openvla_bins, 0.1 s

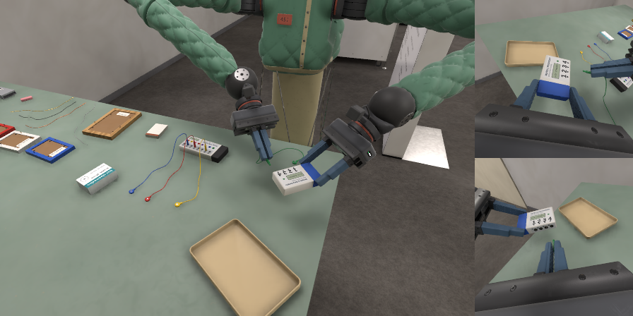R 70 -8 685, 28 91 -30, -95 22 -23, 5. L 170 28 632, -74 65 17, -33 -58 75, 59. Camera 1352, -3 -78 -62

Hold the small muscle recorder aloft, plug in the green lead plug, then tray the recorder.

129 130 125 128 127 127 0 128 128 128 128 128 128 104
